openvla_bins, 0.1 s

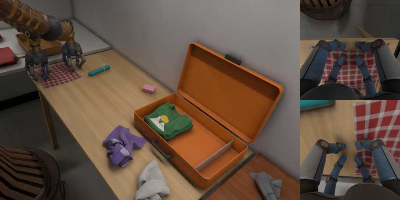R -508 -230 1582, -2 76 65, -99 -9 8, 43, tips 0 -28 179, 33 -1 181, -1 34 181, -28 0 179. L -693 -148 1453, -14 81 57, -98 -18 0, 45, tips 0 32 181, 28 0 179, 1 -32 181, -33 1 181. Base. Camera 850, 8 -79 -61

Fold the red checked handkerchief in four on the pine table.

128 128 128 128 128 128 66 128 128 128 127 129 127 129 126 127 128 128 128 128 128 128 128 128 128 65 128 128 128 128 128 128 128 130 128 130 127 127 128 128 128
